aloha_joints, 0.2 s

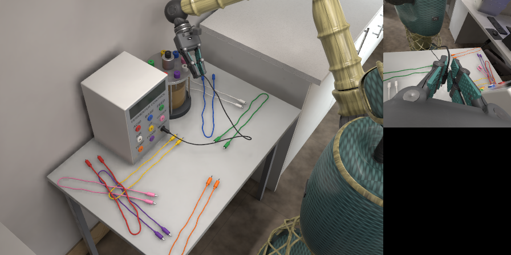R joints 147 28 13 90 9 -97 50, 660 -253 296, -57 57 -60, 71 71 0, 12. Torso joints 459. Base. Camera 357 805 1283, 19 -62 -76, -95 -31 2
[2.568, 0.493, 0.227, 1.564, 0.154, -1.699, 0.873, 0.11, 0.459, 0.000, 0.000, 0.000]

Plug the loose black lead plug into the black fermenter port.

[2.544, 0.565, 0.203, 1.474, 0.341, -1.736, 1.025, 0.00, 0.459, 0.000, 0.000, 0.000]
